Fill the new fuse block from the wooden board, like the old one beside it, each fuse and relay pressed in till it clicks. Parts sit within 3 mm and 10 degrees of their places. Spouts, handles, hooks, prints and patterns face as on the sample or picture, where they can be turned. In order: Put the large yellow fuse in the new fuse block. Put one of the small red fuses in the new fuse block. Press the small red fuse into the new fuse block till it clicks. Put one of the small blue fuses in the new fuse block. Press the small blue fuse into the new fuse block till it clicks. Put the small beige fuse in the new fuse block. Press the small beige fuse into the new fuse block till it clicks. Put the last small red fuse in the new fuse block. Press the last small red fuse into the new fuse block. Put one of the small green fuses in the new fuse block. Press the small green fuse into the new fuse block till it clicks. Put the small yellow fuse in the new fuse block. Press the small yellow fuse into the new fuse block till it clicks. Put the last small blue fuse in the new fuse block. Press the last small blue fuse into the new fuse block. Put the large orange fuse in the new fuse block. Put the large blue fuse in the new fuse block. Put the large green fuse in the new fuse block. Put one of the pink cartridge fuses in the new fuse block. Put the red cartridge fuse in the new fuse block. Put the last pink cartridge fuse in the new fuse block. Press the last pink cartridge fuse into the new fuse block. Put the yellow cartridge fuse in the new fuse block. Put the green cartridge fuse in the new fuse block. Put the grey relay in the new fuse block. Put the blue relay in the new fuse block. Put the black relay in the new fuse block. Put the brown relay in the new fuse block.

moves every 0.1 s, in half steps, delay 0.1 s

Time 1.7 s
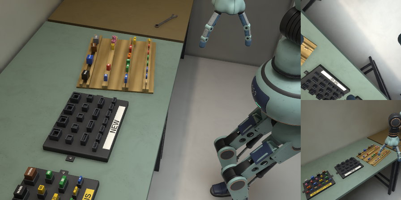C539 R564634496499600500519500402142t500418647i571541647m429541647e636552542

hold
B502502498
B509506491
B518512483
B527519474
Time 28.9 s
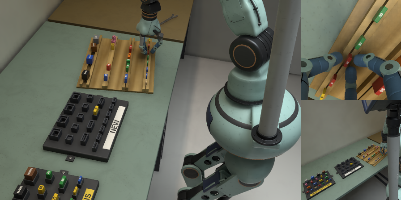C539 R510700572500600500400500499017t500477646i512507647m489507647e548570533

hold
Rt500505500i496498500m505497500
hold
Rt500505500i495498500
Rt500505500i495497500m505497500
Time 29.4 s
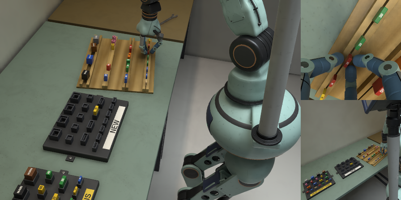C539 R510700572500600501400500499010t500481646i509505647m492504647e548570533

Rt500505500i495497500
R500498500t500505500
R500494500t500505497i491495494m509495494
R499488499t500517490i477487482m523487481
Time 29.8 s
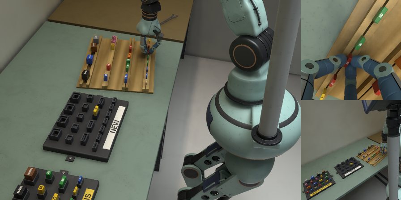C539 R510700572500600500400500499004t500485647i507504648m494503648e548569532

R497468489500496500500t500526482i467481467m534481466
R494452475500488500500t500528480i465481464m536480463
R488454447501472499500t500528481
R480466420501456499500t500527482
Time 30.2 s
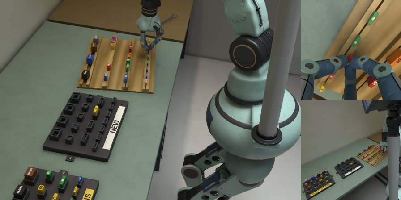C539 R509694569500600501400500495000t500487645i505502646m495502646e551566528

R475484407501444499500
R474494403503436497500
R474498403503432497500
R475500402501432496500
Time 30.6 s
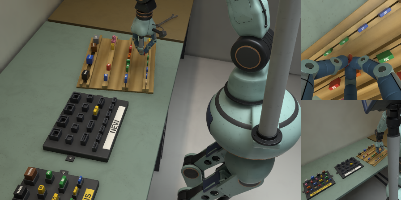C539 R504689550501600503410502456000t500487645i505502646m495502646e554562518

R475500404501434496500
R475500402501434496500
R475500404500434494500
R474502403500432494500
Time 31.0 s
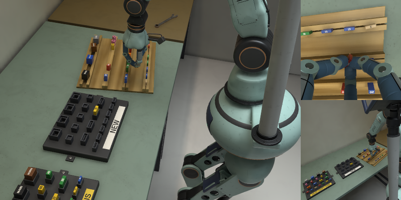C539 R498689525502600507449507414000t500487645i505502646m495502646e553561508

R474502403500434494500
R474500403500434494500
R474500403501432493500
R475500404500434492500
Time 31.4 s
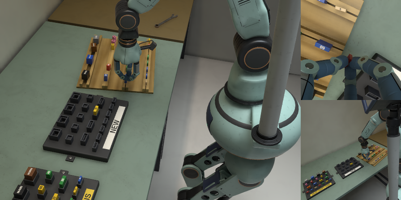C539 R493689506503600509493509401000t500487645i505502646m495502646e550562503

R475500404500436492500
R474500403500434492500
R474500403497434492500
R475500404497434492500
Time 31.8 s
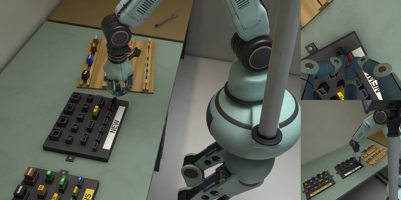C539 R488689485504599512543509410000t500487645i505502646m495502646e545566494

R475500404498434490500
R474502403500434489500
R474502403498434490500
R475502402498436490500
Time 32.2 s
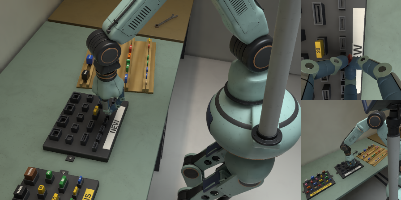C539 R482689461506599515585503448000t500487645i505502646m495502646e537573482

R475502404498446490500
R477506411498460493500i466481466
R482514433498478496500
R488518452499492499500
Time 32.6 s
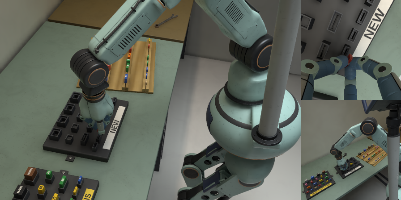C539 R477690441506598517598497482000t500487645i505502646m495502646e532581471

R492516476499498501500
R497510494
hold
R501502501
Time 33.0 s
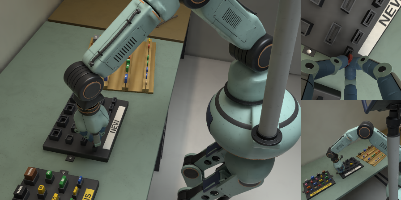C539 R476693436506598516599497484000t500487645i505502646m495502646e531584469

hold
hold
R500506500499500499500
R500514500499498499500
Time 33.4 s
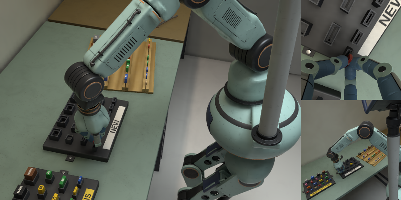C539 R476693436506598516599497484000t500487645i505502646m495502646e531583469

R500514500
R500510500
R500506494
R498502493497500500500
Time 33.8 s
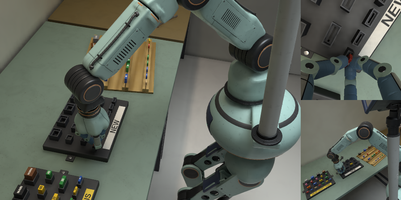C539 R476696436506599516599496484000t500487645i505502646m495502646e530585468

R499504499484500502500
R502506507475500503500
R502510510476500505500m535480464
R502512507483500503500
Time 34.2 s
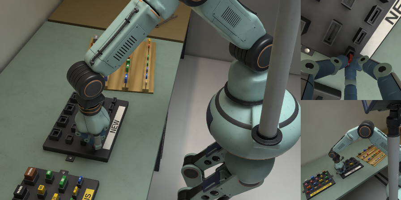C539 R476696436505600504599496485000t500487645i505502646m495502646e531581473

R502512504
R500510503497502500500
hold
hold
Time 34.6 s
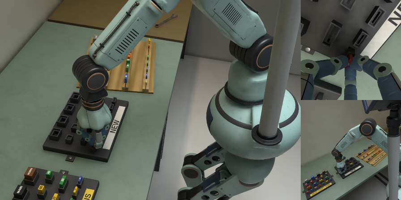C539 R476697436503600498599497485000t500487645i505503646m495502646e532580474

R501516501
R501520501
R500514500
R500508500
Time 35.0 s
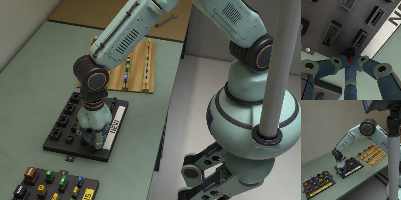C539 R476697437503600498599497485000t500487645i505502646m495502646e531580474

R500504500
R500502500
R500500500
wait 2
Rt500494499i497499497m505498495
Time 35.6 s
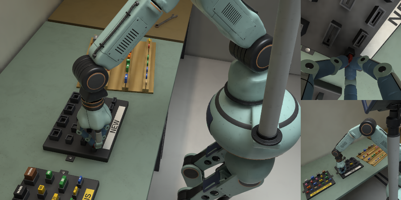C539 R476697437503600498599496485000t500487645i505502646m495502646e532580474

Rt500488498i507504501m493505501
Rt500490496
Rt500488498
Rt500497502
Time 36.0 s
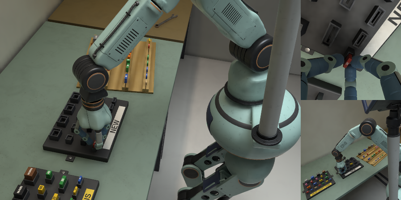C539 R476697437503600498599496485014t500477642i510505646m490506646e531580474

Rt500501504
Rt500504504
hold
hold
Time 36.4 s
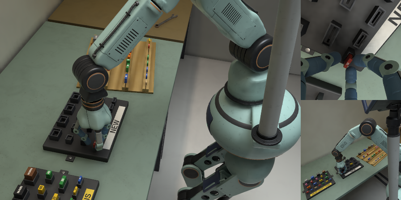C539 R476697437503600498599496485018t500476645i512506647m488507647e531580474

hold
hold
R500486500502500504500t500511501i498499500m502498500
R499474501503502508500
R494476503t500507500m502499499
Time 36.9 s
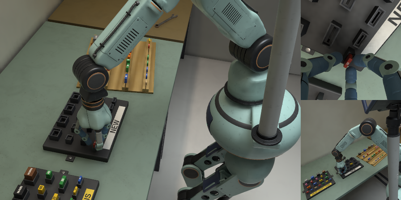C539 R476696437502600499599498485016t500479647i511506647m489507647e532579475

R492488503t500506496i489494494m511494494
R490498502t500503500i499500500m501500500
R493504502
R496510502
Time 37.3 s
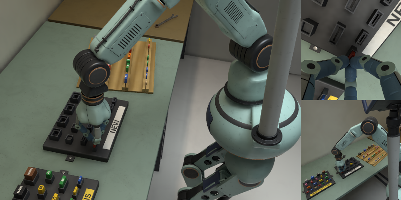C539 R474693437500600499599500484002t500489646i507503645m493504646e533578475

R499516501
R500516500
R500518500
R500516500t500500499i502501501m498501501
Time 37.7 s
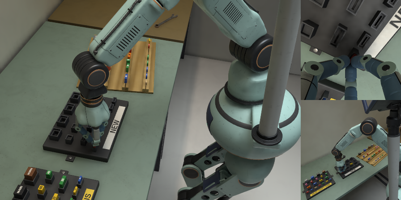C539 R474694437500600499599500484003t500489647i508504646m493504646e532579475

Rm497502502
R500506500i503502502m496502502
R499500501
R499494501i504503503m495503503
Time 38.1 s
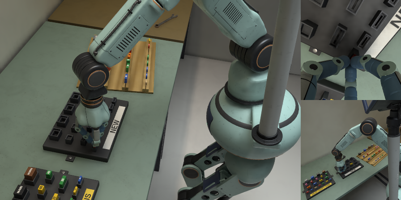C539 R474695437500600499599500484002t500490646i507504645m493504645e532579475

R500490500
Ri501501501m499501501
R500496500i499499499m502499499
hold
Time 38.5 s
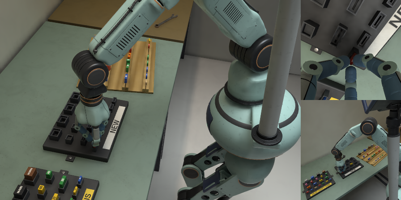C539 R474693437500600499599500484008t500490646i511506648m489507648e533579475

hold
Rt500489501i502501500m498501500
Rt500488501m498501500
hold
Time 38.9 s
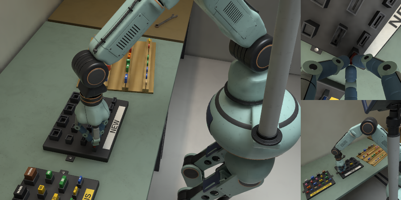C539 R474693437500600499599500484010t500484647i510506647m490506647e533579475

hold
hold
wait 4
R500494500
R501488501501502501500
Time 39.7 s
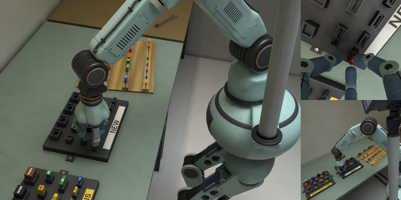C539 R474693437500600499599500484017t500478647i512507647m489507647e533579475

R507474515501506501500
R515466534500514500500
R522472558499536499500
R530486576500558500500
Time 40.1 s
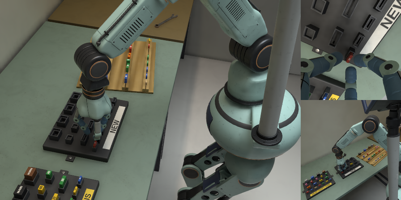C539 R476687442499600500597501475017t500478647i512507647m489507647e538573480

R530496581500572500500
R530498579501576499500
R531500577501578499500
R530500576500578500500
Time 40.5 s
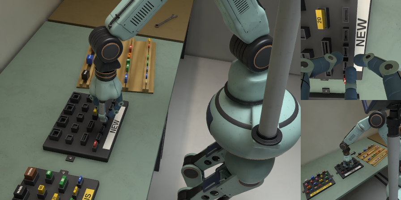C539 R482686460499600500569500428017t500478647i512507647m489507647e544567489

R530500576500578500500
R530500579501578499500
R530500576501578499500
R530500576501580499500
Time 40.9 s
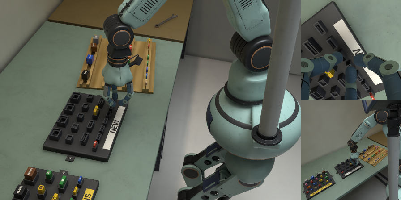C539 R489686478499600500516500401017t500478647i512507647m489507647e550562496

R530500576501576499500
R530500579500578500500
R530500579500580500500
R530500576501578499500
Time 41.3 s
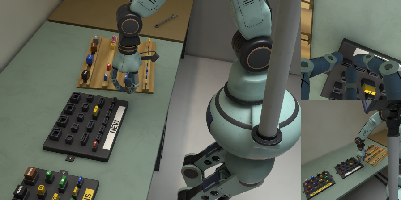C539 R495686495499600499457499410017t500478647i512507647m489507647e556560502

R530500576501576499500
R529500577501578499500
R530500579501580499500
R530504576500576500500
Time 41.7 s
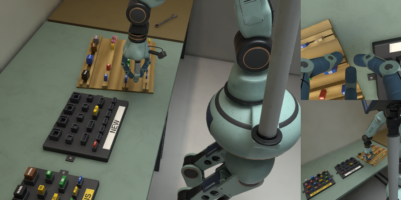C539 R501686510499600500417499444017t500478647i512507647m489507647e559558505

R530512576500572500500
R527520570501560499500
R520532552503538500500
R511538529503518500500
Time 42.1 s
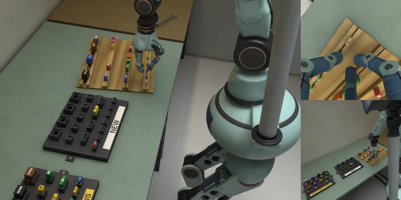C539 R508690528499600499400499497017t500478647i512507647m489507647e559559511

R505528513
R502514504
R500506500
R500502500500500500500
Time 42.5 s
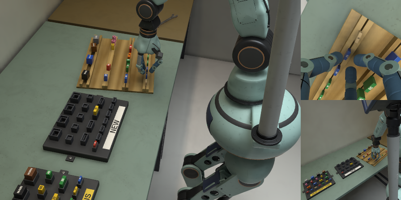C539 R509695531499600500400499502017t500478647i512507647m489507647e555561512

R500500500
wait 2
R500506500500498500500
R500512503
R500520503500498500500
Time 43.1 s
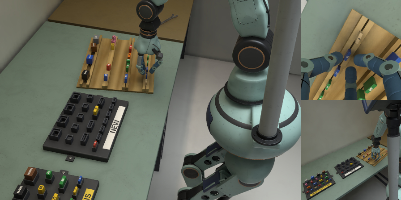C539 R509696531499600500400499501017t500478647i512507647m489507647e554561513

R499524501
R500518500
R500510500
R500504500
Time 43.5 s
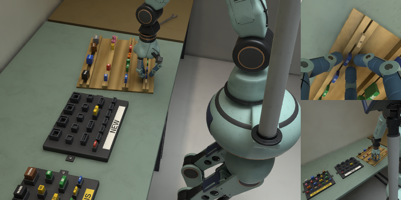C539 R509700531499600500400499501017t500478647i512507647m489507647e551563514

hold
hold
Rt500507500i495497500m505497500
hold
Rt500507499i494497499m505497499
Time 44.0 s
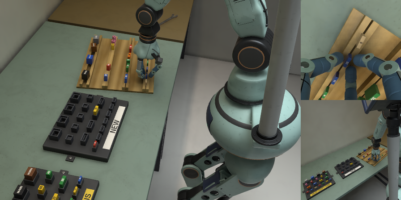C539 R509700531499600500400499501010t500482647i509505647m491505647e551563514

Rt500507499i494497499m505497499
Rt500502499i497499499m502499499
Rt500512494i485491490m515491490
Rt500522486i472484476m528484476
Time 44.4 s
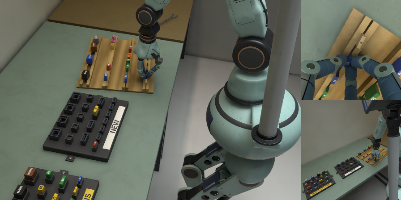C539 R509700531499600500400499501005t500485647i507504647m493504647e551563514

Rt500530479i465480464m535480464
Rt500529480
Rt500528481i467481466m534481466
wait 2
R500496500
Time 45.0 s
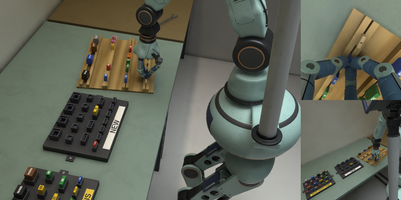C539 R509700531499600500400499501000t500488645i505503645m495503645e551563514

R500492500
R498478496500496500500
R495458487500488500500
R488452469501470499500
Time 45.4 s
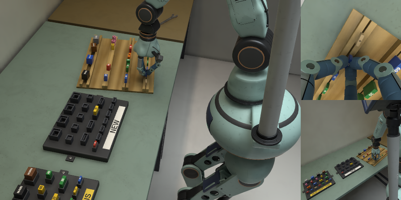C539 R508697530499600500400499498000t500488645i505503645m495503645e553562513

R479462447504448498500
R474476431503432497500
R474488428503426497500
R472496428503422497500
